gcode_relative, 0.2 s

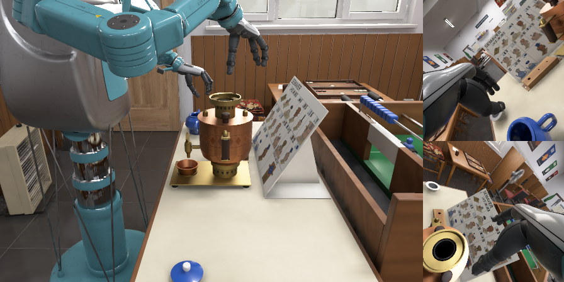R 530 -100 361, 6 6 -100, 77 64 9, 96, tips 15 -12 123, 24 103 125, 6 106 126. L 380 281 182, 34 -4 -94, -93 12 -34, 26, tips 15 -26 124, 23 -67 126, 6 -68 125. Base. Camera 471 -1015 529, -4 92 -40, 100 4 -1

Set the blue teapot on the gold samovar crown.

T2 G91 G1 X-7.1 Y18.4 Z-32.8 A-0.4 B-3.8 C3.2 S26.3
